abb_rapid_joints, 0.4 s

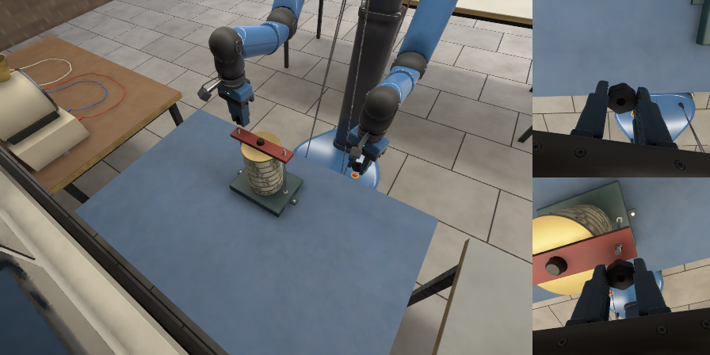R joints -9 46 67 0 -113 -164, 666 -124 281, 0 0 -100, -12 -99 0, 30. L joints 2 22 90 1 -109 166, 570 228 181, 6 -1 -100, -21 -98 0, 31. Torso joints 738. Base. Camera 1089 318 800, -44 -39 -81, -58 81 -8
T_ROB_R: MoveAbsJ [-8.9,45.9,66.8,-0.1,-112.6,-164.5], vmax, fine, tool0;
T_ROB_R: g_MoveTo 29.7;
T_ROB_L: MoveAbsJ [1.8,21.9,90.2,0.8,-108.9,166.2], vmax, fine, tool0;
T_ROB_L: g_MoveTo 30.7;
Set_torso [738.2];
Set_base [0.0,0.0,0.0];

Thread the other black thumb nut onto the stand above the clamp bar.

T_ROB_R: MoveAbsJ [-8.9,45.9,66.9,-0.1,-112.7,-164.4], vmax, fine, tool0;
T_ROB_R: g_MoveTo 0.3;
T_ROB_L: MoveAbsJ [-6.3,33.1,78.3,0.8,-108.1,166.2], vmax, fine, tool0;
T_ROB_L: g_MoveTo 0.0;
Set_base [0.2,-0.2,0.0];
